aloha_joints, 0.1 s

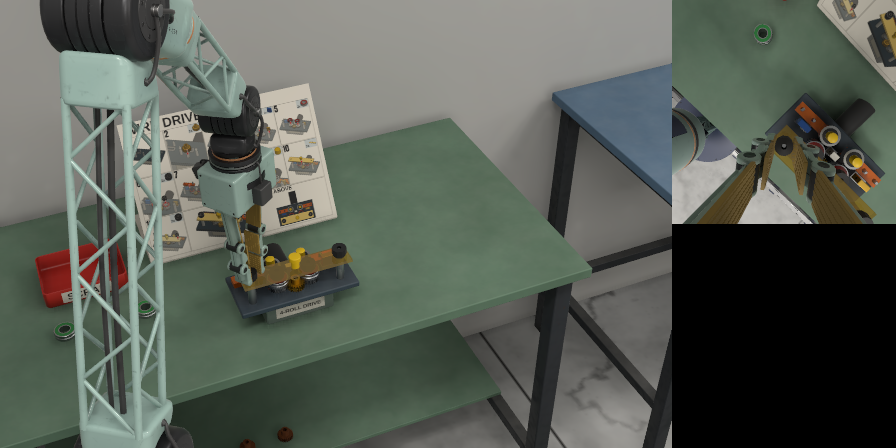R joints 35 12 128 -1 39 -72, 450 -295 149, -1 0 -100, 61 -79 0, 26. Torso joints 9. Base. Camera -893 1 1298, 75 -26 -61, -36 -93 -4
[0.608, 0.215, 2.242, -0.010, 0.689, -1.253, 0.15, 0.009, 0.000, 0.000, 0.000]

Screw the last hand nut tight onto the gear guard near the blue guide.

[0.608, 0.217, 2.238, -0.006, 0.692, -0.898, 0.00, 0.009, 0.000, 0.000, 0.000]
